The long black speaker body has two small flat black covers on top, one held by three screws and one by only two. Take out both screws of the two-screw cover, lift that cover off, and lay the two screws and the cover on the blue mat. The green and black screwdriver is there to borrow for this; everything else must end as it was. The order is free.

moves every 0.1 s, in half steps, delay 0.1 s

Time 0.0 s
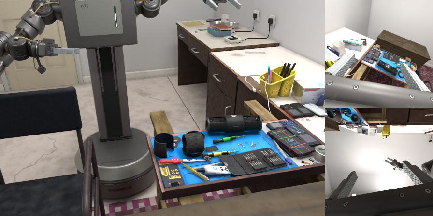C527 R411579532599510509489525596110e300605560 L567548571541536416411497455110e541494686

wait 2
R504494500
R511486495502498499500e502482485
R519478493501494497500e500468474 L500500500
R526470488501494497500e499456465
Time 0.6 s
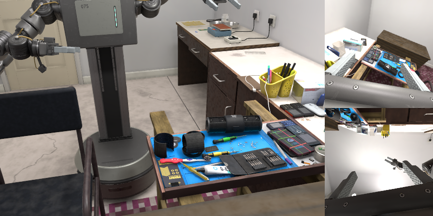C527 R412577532599510510488525596110e301604558 L567548571541536416411497455110e541494686

R529464486502494499500e500446460
R530460481502494499500e500434455
R528458477e498424456
R526458474502496499500e497420459
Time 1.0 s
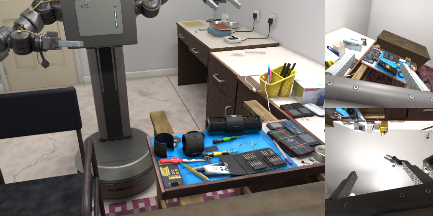C527 R418570529599509515484524596110e301593551 L567548571541536416411497455110e541494686

R523456469e496414464
R517460463501502502500e493410471
R510462460e490408478
R502464458499506503500e490414485
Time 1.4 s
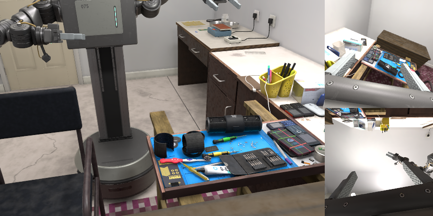C527 R422562522598509515483523596110e300577543 L567548571541536416411497455110e541494686

R496466460498506501500e490426492
R492468462498506501500e492434495
R490474466498506501500e491446501
R490478473497506499500e490456504
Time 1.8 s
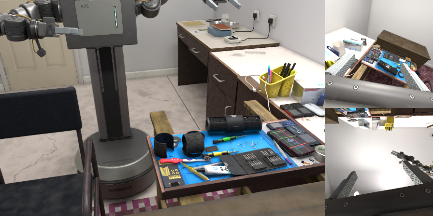C527 R422556515599510512486524596110e299561541 L567548571541536416411497455110e541494686

R491486482e494472502
R495492492498502501500e497484499
R498496497e500494500
Re500500500
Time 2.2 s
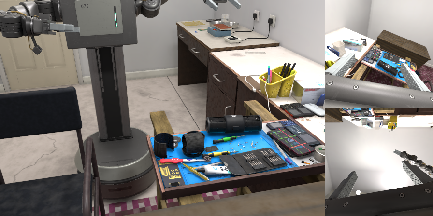C527 R420553511599511509488525596110e297555541 L567548571541536416411497455110e541494687

hold
hold
hold
R500506500e498504501 L500506500e497508499
R500522500e498520501 L500522500e497522499
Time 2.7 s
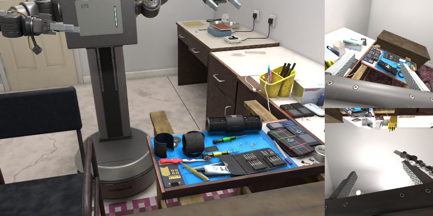C527 R420553511599511509488525596110e297555541 L567548571541536416411497455110e541494687

R500540500e498538501 L500540500e500540500
R500552500e498550501 L500552500e504550500
R500558500e498554501 L500558500e510556501
R500552500e498550501 L500550500e504550500
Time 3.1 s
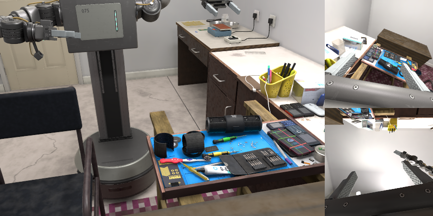C527 R420560511599511509488525596110e297561541 L567555571541536416411497455110e542500686

R500546500e500546500 L500546500e500546500
R500536500e500540500 L500536500e491538501
R500520500e500528500 L500522500e489524502
R500506500e502514499
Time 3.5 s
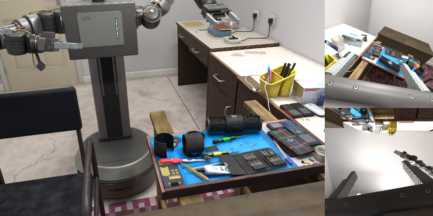C527 R420570511599511509489525596110e297570541 L567564571541536416411497455110e542510686

Re500500500
hold
hold
hold
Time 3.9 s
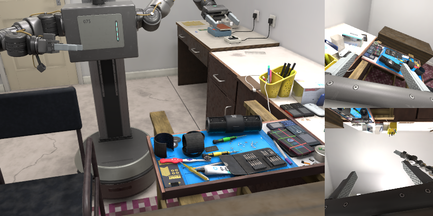C527 R420570511599511509488525596110e297572541 L567565571541536416411497455110e541511686

hold
L500498500
L504496495496500500500
L509492487492498503500
L513490480489498502500
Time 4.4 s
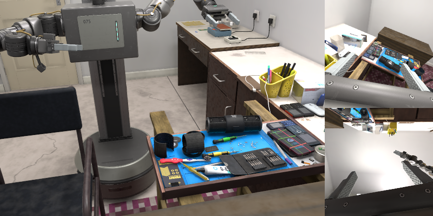C527 R420570511599511509488525596110e297571541 L568565570541535416411496455110e541511686

L517484475485498502500e532528494
L519480471483498504500e541540493
L523476466479496504500
L529474460475496506500
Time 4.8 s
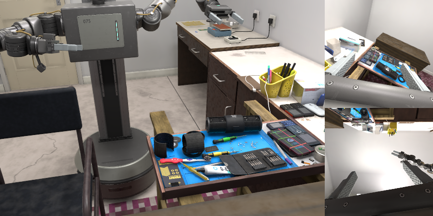C527 R420570511599511509488525596110e297571541 L571561565541527413412489455110e547516685

L533474455472494508500e551560479
L536470453470492509500e554568477
L538470452467492512500e555574467
L541470450466490514500e556580462
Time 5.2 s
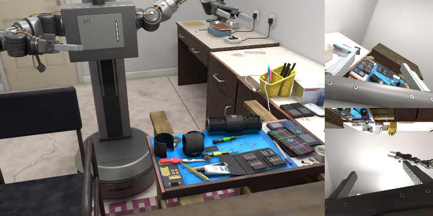C527 R420570511599511509488525596110e297571541 L578556556544513411415476454110e557527681

L545472448465488515500e555586453
L547474447464488518500e552590443
L545478445464486521500e548594434
L544484443466484524500e543594423
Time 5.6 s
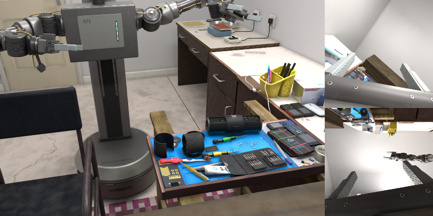C527 R420570511599511509489525596110e297571541 L587550546550497413422455456110e567544672

L545492440465482527500e538602414
L544500439464482530500
L537510436467482533500
L531518433470482535500
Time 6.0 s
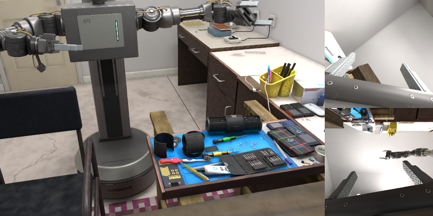C527 R420570511599511509489525596110e297571541 L596549534561488422438432462110e575563656

L520526428474482538500
L511534424478482540500
L499544420480484543500
L487550416483484544500
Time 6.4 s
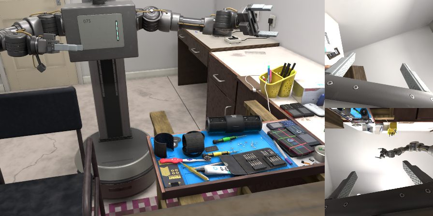C527 R420570511599511509489525596110e297571541 L600555520573494431463413469110e575581633

L471556414488486544500e453564371
L455560410492488543500e441558371
L438562411495490544500
L422560412497492544500
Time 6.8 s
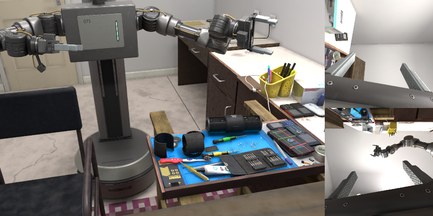C527 R421570511599511509489525596110e297571541 L594566502578512438494404474110e567594608

L424552418504492543500
L449532428513488539500
L473518439522488534500e418482394
L473516446526492533500e416470402
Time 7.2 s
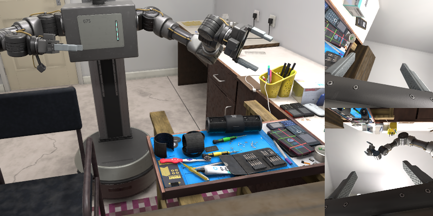C527 R420570511599511509489525596110e297571541 L582575487575536445523407471110e552598584

L461534454532500532500e417472415
L462564467543508530500e425480434
L463596483550516530500e435494451
L459608491550522530500e442500461
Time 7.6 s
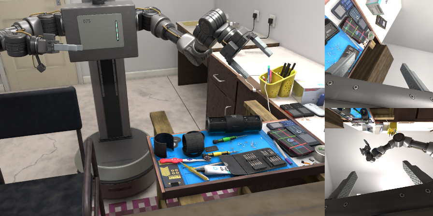C527 R420570511599511509489525596110e297571541 L575584478564563457541424449110e536593567

L448608493547526529500e445500466
L438598497542528528500e448500471
L433586500536528527500e453500475
L435578502531528526500e458500479
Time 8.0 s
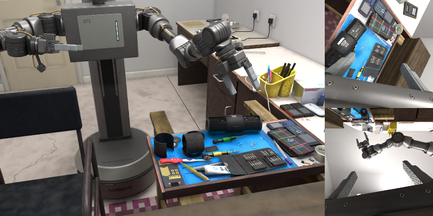C527 R420570511599511509488525596110e297571541 L565605477542586470541453422110e525593560

L440566503527526523500
L447552503522522519500
L457538504516516514500
L468528502511512510500
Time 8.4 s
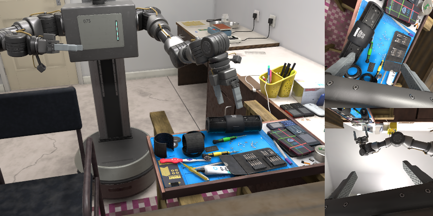C527 R420570511599511509488525596110e297571541 L553617477524595480533473409110e518593557

L481516503506506506500
L491506501
hold
hold
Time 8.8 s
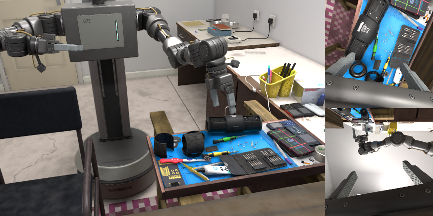C527 R420570511599511509488525596110e297571541 L550620477520596483530478407110e516593556

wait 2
L501502502500500500460
L501504502500500500460
L501508502500502500460
L502512499498502501460
L502516499501500502460
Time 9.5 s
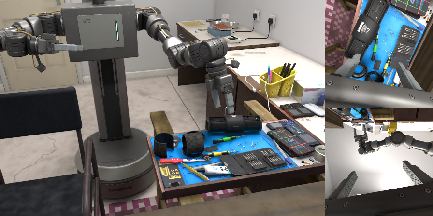C527 R420570511599511509488525596110e297571541 L550621478520596483530477407080e516594556

L502522499501500502460
L501534494
L502548492
L504558488
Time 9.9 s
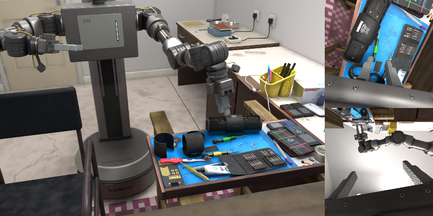C527 R420570511599511509488525596110e297571541 L550626477519597483529478407026e515595556

L506562487
L504550488
L502534492
L500516496
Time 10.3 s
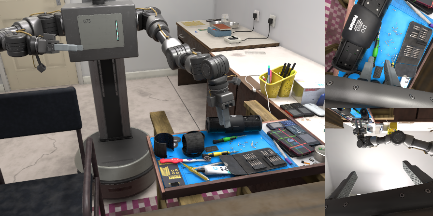C527 R420570511599511509488525596110e297571541 L551637475519597484529478407026e514595556

hold
hold
hold
L503504501500500500494
L506510501e496498498
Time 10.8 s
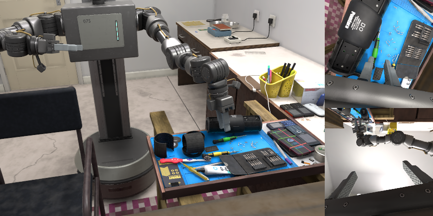C527 R420570511599511509488525596110e297571541 L551639474519597483529478407026e514595556

L508518502500498500500e496498498
L509524504e499500498
L509528504502498499500e502496499
L509532504e503494498
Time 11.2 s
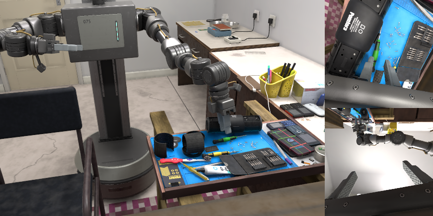C527 R420570511599511509488525596110e297571541 L552642474519597483530478407026e513594555

L506530501
L503526501
L500522500
L501520502
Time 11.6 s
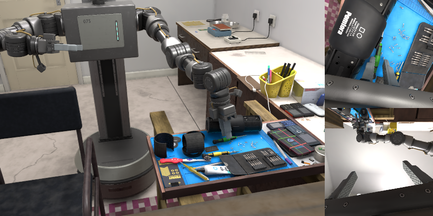C527 R420570511599511509488525596110e297571541 L554648475520597484530479407020e514594555

L500516500
L500518500501498502500
L502518499501498502480
hold
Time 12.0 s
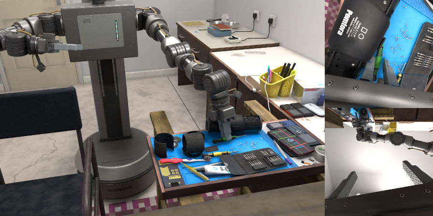C527 R420570512599511509489525596110e297571541 L554650475520597484531479407020e514593555

hold
hold
hold
hold
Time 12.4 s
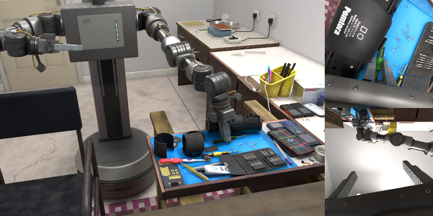C527 R420570511599511509489525596110e297571541 L554651475519597485531479407015e514592555

R500500500
hold
hold
R505502497497500499460 L500492500
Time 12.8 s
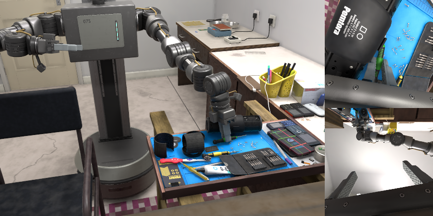C527 R420570511599511509488525596110e297571541 L554651475519597485531479407015e514592555

R512506492494500499460 L499478498
R520512487489500502460 L499458498
R528516480485500502460 L499440503
R536520475478500502460 L498426508
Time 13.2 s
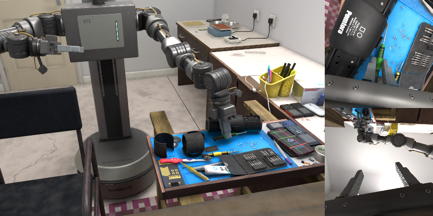C527 R423572509599512509488530595070e299572540 L554646475519597485531479407015e514593555

R543524470475498502467 L495418510
R547524470473498503500 L483416514496502500500
R548526467472500504500 L468418516491504501500
R548526467472500504500 L443432518482506502500
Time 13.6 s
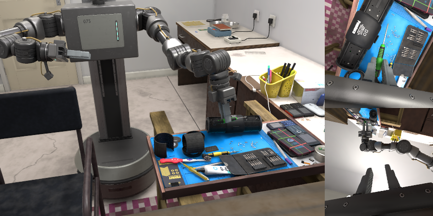C527 R432577504599514508487545588030e307572535 L551630477519596482531477408015e515595556

R548526467472500504500 L420442513473506503500
R548526467472500504500 L400454511467508504500
R548526467473500503500 L392458510463510505500
R548526467473498503500 L389458509461510506500
